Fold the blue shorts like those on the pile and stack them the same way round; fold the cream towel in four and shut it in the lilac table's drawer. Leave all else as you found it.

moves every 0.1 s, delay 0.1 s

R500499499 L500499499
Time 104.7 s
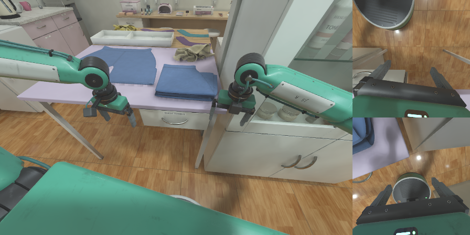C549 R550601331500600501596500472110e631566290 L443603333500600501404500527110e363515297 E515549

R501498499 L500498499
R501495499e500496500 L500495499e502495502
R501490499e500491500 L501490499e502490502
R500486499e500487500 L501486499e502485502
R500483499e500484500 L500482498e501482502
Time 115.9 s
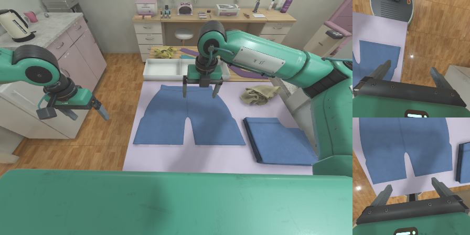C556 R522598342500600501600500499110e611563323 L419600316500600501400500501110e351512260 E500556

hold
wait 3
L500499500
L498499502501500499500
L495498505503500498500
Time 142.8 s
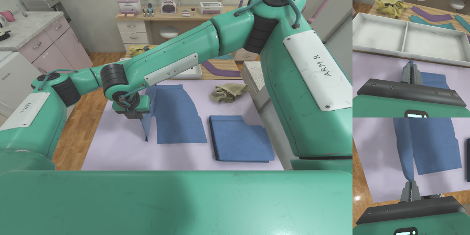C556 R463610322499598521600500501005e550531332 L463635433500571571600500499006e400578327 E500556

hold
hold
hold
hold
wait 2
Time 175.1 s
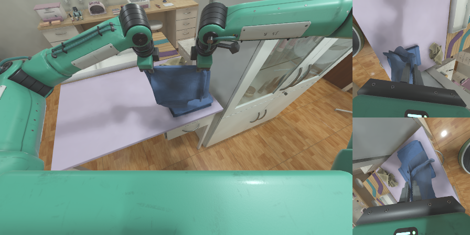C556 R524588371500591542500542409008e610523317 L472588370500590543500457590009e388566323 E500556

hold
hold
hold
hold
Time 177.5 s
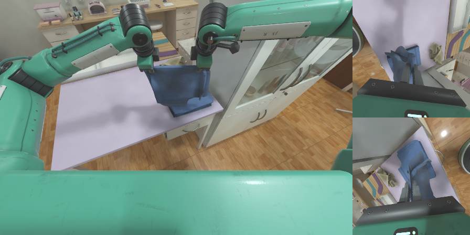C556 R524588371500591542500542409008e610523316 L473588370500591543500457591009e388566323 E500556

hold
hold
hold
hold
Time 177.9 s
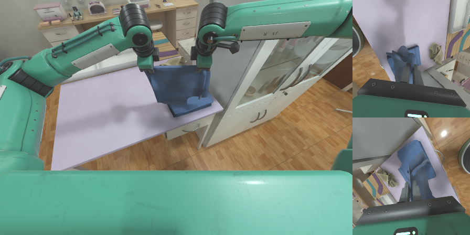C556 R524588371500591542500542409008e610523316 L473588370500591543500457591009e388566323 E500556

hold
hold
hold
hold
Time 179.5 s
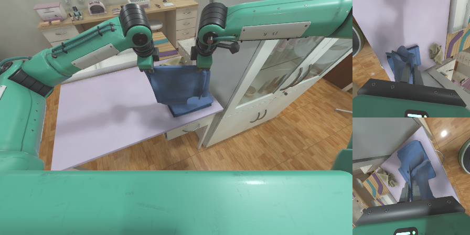C556 R524588371500591542500542409008e610523316 L473588370500591543500457591009e388566323 E500556

hold
hold
hold
hold
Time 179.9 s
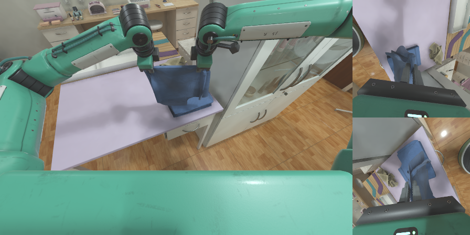C556 R524588371500591542500542409008e610523316 L473588370500591543500457591009e388566323 E500556

hold
hold
hold
hold
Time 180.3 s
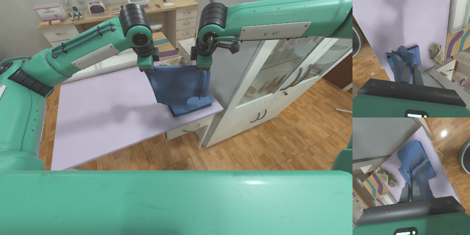C556 R524588371500591542500542409008e610523316 L473588370500591543500457591009e388566323 E500556

hold
R500499501 L500499501
R500499505501499500500 L500499504501499500500
R500499512501498500500 L501499508501498500500
R500500518501498500500 L501499513501497500500
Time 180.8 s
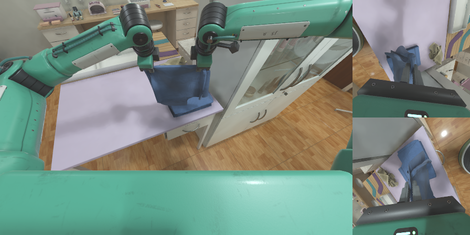C556 R524588373499590543501543410008e610524317 L473588372500590543499457590009e389566324 E500556

R500500523501497501500 L501500518501496501500
R499500528502496501500 L501500521502496501500
R499500533502495501500 L502500524502496500500
R499500536502495500500 L501499527502495500500
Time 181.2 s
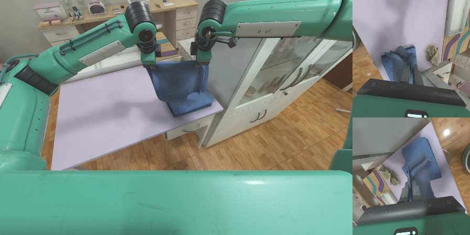C556 R524588384497590544506544410008e608527319 L473588380496590544495456590009e392566325 E500556

R499500539502494500500e488508509 L501499529503494500500
R499500541503494501500 L502500531503494500500
R499500543503494501500 L502500532503494501500
R499500544503494501500 L502500533503493501500
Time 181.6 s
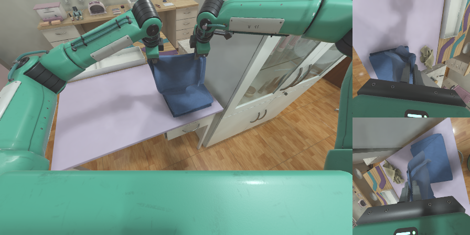C556 R523589402492589545513546412008e603531323 L474589394492589546487454588009e399565329 E500556

R499501544503493501500 L502500533503493500500
R499501544503493501500 L502500533503494500500
R498500544503494501500 L502499533503494500500
R498499542503494501500 L502499532503494500500
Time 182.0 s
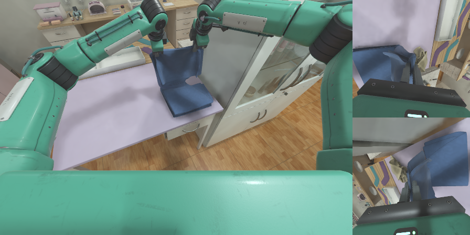C556 R523590421487587547522549415008e593538329 L475590409487587547479451584009e408564332 E500556

R499500539503494500500 L501500529503494501500e524492507
R499499537503494500500 L501499527503494501500e524492506
R498499533502495501500 L501498525502495500500
R498499529502495501500 L502499522502496500500
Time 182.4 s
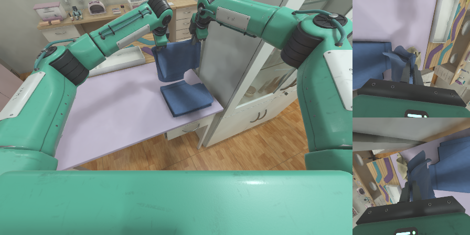C557 R523590439482586548529551419008e580544333 L475590422482586549472448581009e418561334 E500556

R498500524502496500500 L501499518502496500500
R499499519502497500500 L501498514502497500500
R499498512502498500500 L500498509
R500499506 L500498504501499500500
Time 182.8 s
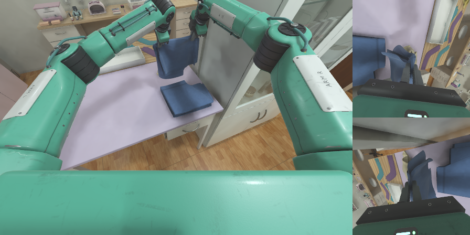C557 R522591450479585548533552421008e565549335 L476591430480585549468447578009e425560335 E500556

L500498501
hold
hold
hold
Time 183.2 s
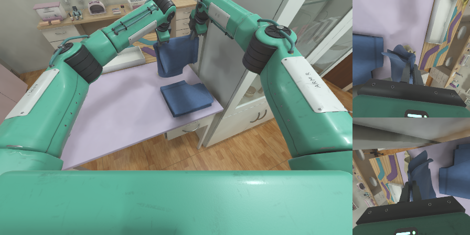C557 R522591451479585548533553422008e563549335 L476590431479585549467447578009e426560335 E500556

hold
hold
hold
R501498496 L501499499
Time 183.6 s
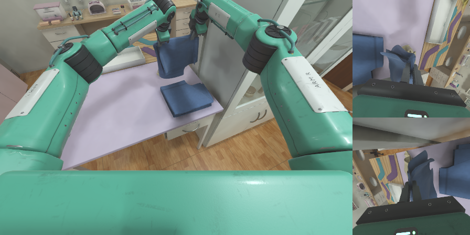C557 R522591451479585548533553422008e563549335 L476590431479585549467447578009e426560335 E500556

hold
hold
hold
hold
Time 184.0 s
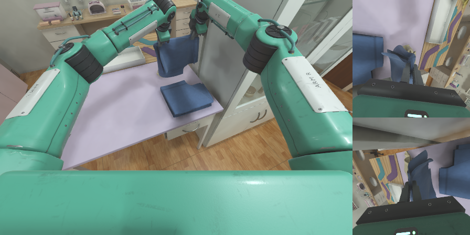C557 R522591451479585548533553422008e563549335 L476591431479585549467447578009e426560335 E500556

hold
hold
hold
hold
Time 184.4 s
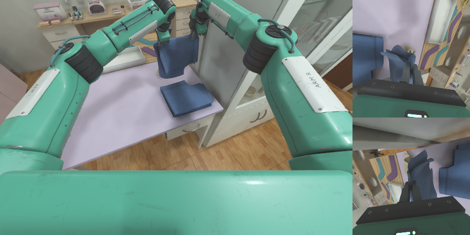C557 R522591451479585548533553422008e563549335 L476591431479585549467447578009e426560335 E500556

hold
hold
hold
hold
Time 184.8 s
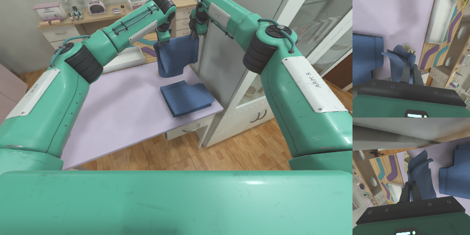C557 R522591451479585548533553422008e563549335 L476591431479585549467447578009e426560335 E500556

hold
hold
hold
hold
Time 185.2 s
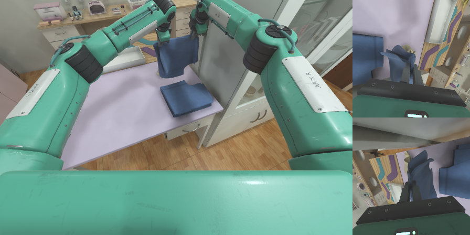C557 R522591451479585548533553422008e563549335 L476591431479585549467447578009e426560335 E500556

hold
hold
hold
hold
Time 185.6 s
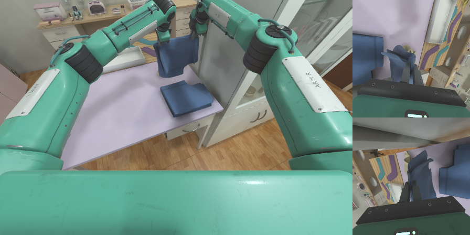C557 R522591451479585548533553422008e563549335 L476591431479585549467447578009e426560335 E500556

R504507489501499500500 L501507492501500500500
R508516483502499500500 L503516486502500501500
R510520482502500501500 L505521484502500501500
R508520483502500501500 L506521485502500501500
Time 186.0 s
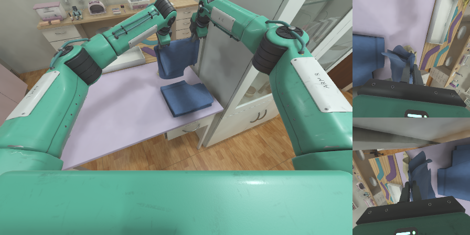C557 R524596448479584550533554423008e577550334 L477595428479584551468445577009e423564334 E500556

R505520484502500501500 L505520486
R504520485502500501500 L504520486501500500500
R505520485 L504520486502500501500
R506520485502499501500 L505521486502500501500
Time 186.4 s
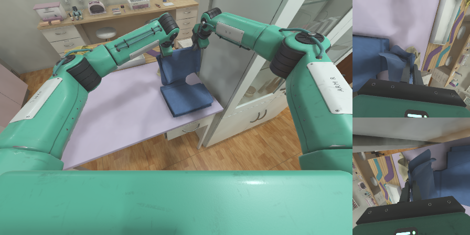C556 R526605442477582552532557424008e588553332 L479605422478582552468443576009e420570334 E500556

R506519485e514506496 L506520485502500501500e499511498
R506519485502500501500 L506519485e499510498
R505519485502500501500 L505519484502500500500e498510498
R506520484502500501500 L505519484502500500500e500513498
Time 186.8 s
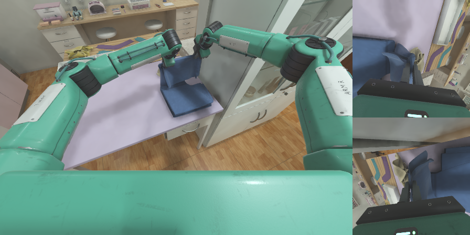C556 R529614436476581554532559426008e596555330 L482614417477581555469441574009e418575333 E500556

R506517483503500501500 L506518483502500501500e501512498
R507515482 L507515482502500501500
R509511480502500500500 L507511480502500501500
R509507478 L508508478502500501500
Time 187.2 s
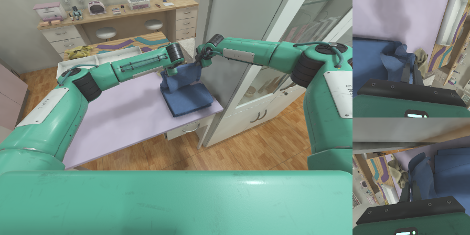C556 R532622429475579556531562428008e604557326 L485622410476579557469438572009e417579332 E500556

R509504476502500501500 L509505476
R509504475 L509504475501500500500
R510504475501500501500 L509505475501500501500
R510505476501500500500 L509506476501500501500
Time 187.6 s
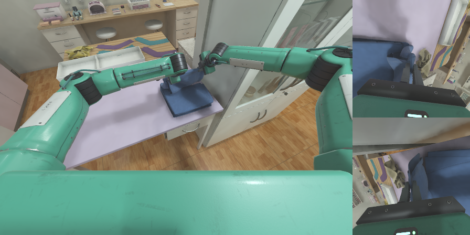C556 R536625419474577558530564429008e613556321 L488625400476577559470436571009e417582331 E500556

R509509478502500500500 L508508478502500501500
R507512480 L507511480
R507514481501500501500 L507515481501499500500
R506514483502500501500 L506515483501500500500
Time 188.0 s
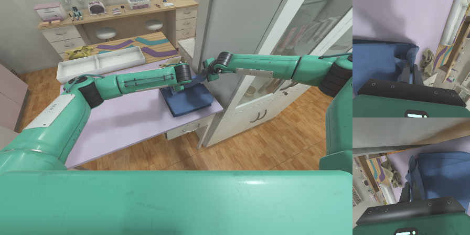C556 R540629411474576560530565430008e620559317 L492629391475576560471434570009e418587330 E500556

R503510489 L503510489
L500503495501500500500
hold
hold
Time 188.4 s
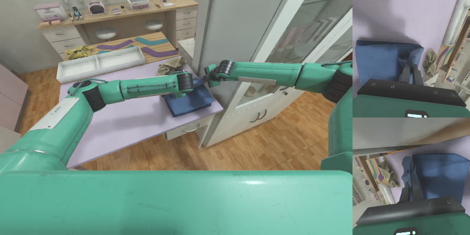C556 R541633407473575561529566431008e622561316 L494633388474575561471434569009e418589329 E500556

hold
hold
L499498499
R499499501 L498498500
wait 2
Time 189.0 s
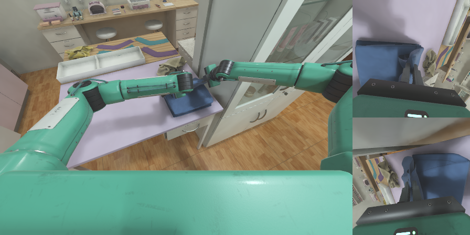C556 R541633408473575561529566431008e622561316 L494633388474575561471434569009e418589330 E500556

hold
hold
R502504493 L501504493501500501500
R503510488501500500500e504506497 L504510488e504505499
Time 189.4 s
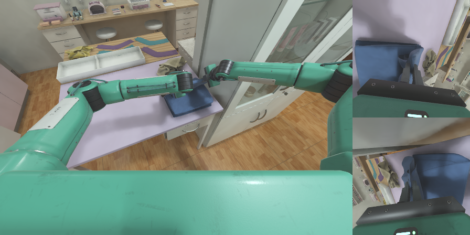C556 R542634407473575561529566431008e622562315 L494634387474574562471433569009e419589329 E500556

R504513486502500501500e506508495 L505513486502500501500e505506499
R505512487503500501500 L505513486
R505512486 L505513486502500500500
R504513486502500501500 L504513486
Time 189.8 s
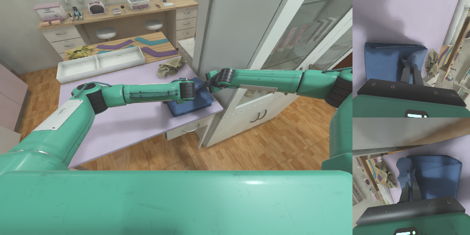C556 R544640402472573562529568433008e626565312 L496640382473573563472431567009e420592329 E500556

R504512487 L504513487502500501500
R504513487502500500500 L504513487
R505512487502500500500 L504513486502500501500
R505513486502500501500 L504512486
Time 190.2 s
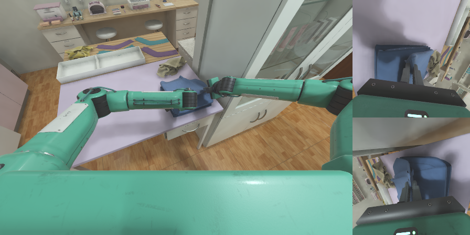C556 R546646396472571564528570435008e629571308 L498646377472570565473429565009e422596327 E500556

R505512486502500501500 L505512486502500501500
R505512486502500501500 L505512486
R504511486502500501500 L504512486502500500500
R504510486502500501500 L504511486502500500500
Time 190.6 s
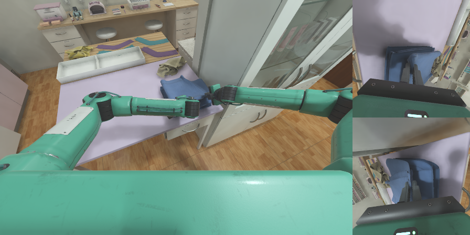C556 R548652391471569566527572436008e633577304 L501652372472569567473427563009e425601326 E500556

R502506490 L502506490
R500501496501500500500
hold
hold
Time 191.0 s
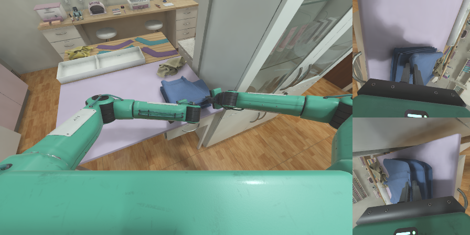C556 R549654389470568567527573437008e634579302 L501653369472568568474426562009e426602325 E500556

hold
hold
R501500496 L501501496
R502501493500500500520 L502502493500500500519
R502501494
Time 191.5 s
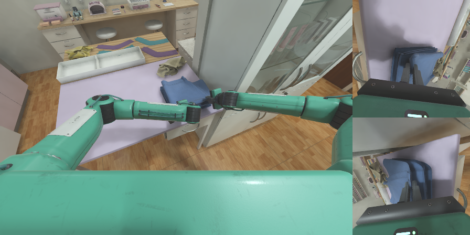C556 R549654388470568567527573437013e635579301 L502654368472568568474426562018e426603325 E500556

R501499496 L500499496
hold
R499498498 L500500497
R502496490 L503498489e504498501
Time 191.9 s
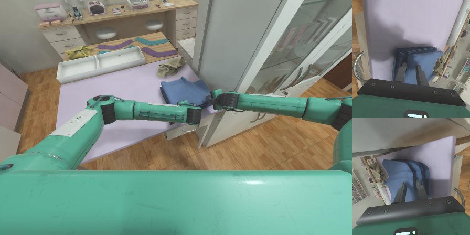C556 R550654387470568567527573437028e635579300 L502654368471567568474426562027e427603325 E500556

R506493481 L506494480
R510488475e513492486 L509488476
R510484475500500499503 L508484475500500500503
R502479482497500498500 L498480481497500499500
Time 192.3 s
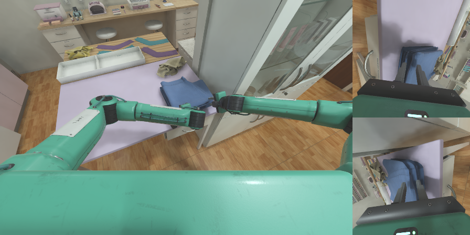C556 R554650378471568567527573437031e641576294 L506650359472568568474426562030e429603326 E500556

R493476489494500497500 L487478488494500498503
R487475492493500497500 L482478492493499497500
R487475492492500497504 L481478492493499497500
R490474491492500497500e494477512 L483477491493500497500e480486503
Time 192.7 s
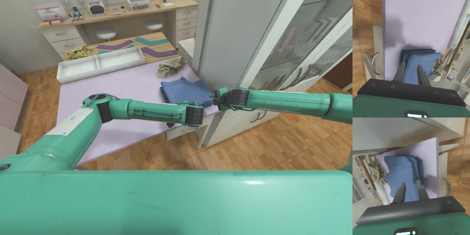C556 R550640374474576560530565430035e641568296 L500641354474575561471434569033e422601326 E500556

R490474490493500497503e493477511 L483477491493500497504e480473508
R490475490493500497500 L483478491492500497500e480465510
R489475491493500497500 L482478491492500497503e479461509
R489474492493500496500 L482478491493500497500e480459507
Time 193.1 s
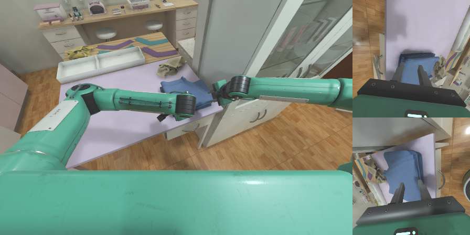C556 R546629370477583551532556424038e638559300 L493631351478582552468443576040e413587329 E500556

R490476492493500496500 L484479491493499497500e481463504
R493485494 L489487494e489476502
R497494497498500500503 L496495497498500500500e496491501
hold
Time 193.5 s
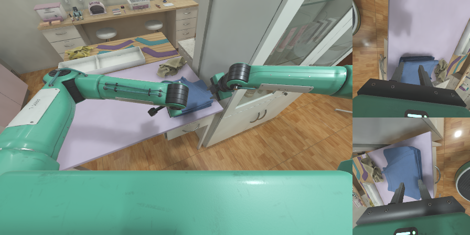C556 R544623368480587546534550420041e636554303 L489626348480586547466449579040e408576331 E500556

hold
hold
hold
hold
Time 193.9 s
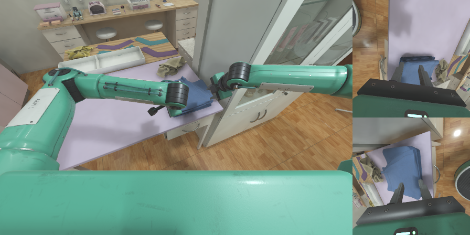C556 R544623368479587545534550420041e636554303 L489626348480586546467450580040e408576331 E500556

hold
hold
R499500500 L499500499
hold
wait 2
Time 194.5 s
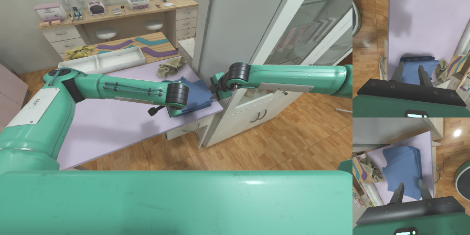C556 R544623368479587545534550420041e636554303 L489626348480586546467449580040e408576330 E500556

B500504503
B500515514
B500530528
B499544541
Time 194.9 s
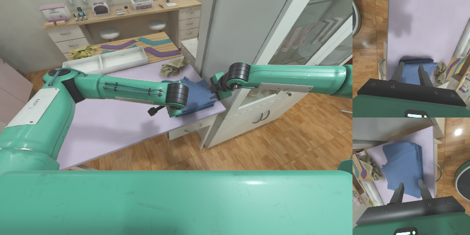C556 R542623369479586545533550420041e632554304 L487626348479586546467449579040e404576331 E500556

B499553549
L496499499 B499556552
B499553549
B499545542
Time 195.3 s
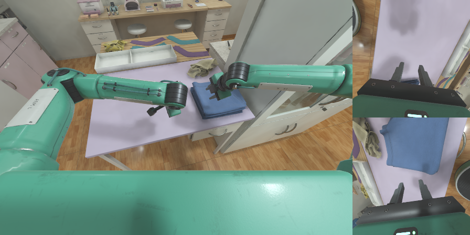C556 R544623368480587545534550420041e638554302 L489626348481586546466450580040e409576330 E500556

B499532530
B500516516
B504504507
B513500506
